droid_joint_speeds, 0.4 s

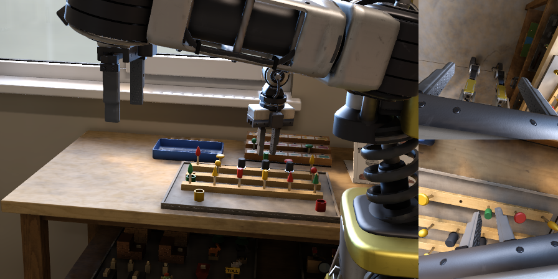R joints 60 111 -101 115 -104 48 -107, 203 -523 80, 5 -8 -100, -89 -45 -1, 24. L joints 101 27 -86 104 -78 96 -102, 399 64 314, 0 0 -100, 0 -100 0, 110. Torso joints 460. Base. Camera 148 847 502, 14 -95 -28, -99 -16 4

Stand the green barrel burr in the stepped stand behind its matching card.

[-0.04, -0.10, -0.09, -0.08, -0.07, -0.13, 0.07, 0.78, 0.00, 0.00, 0.00, 0.00, 0.00, 0.00, 0.00, 0.00, 0.000, 0.000, 0.000, 0.000]
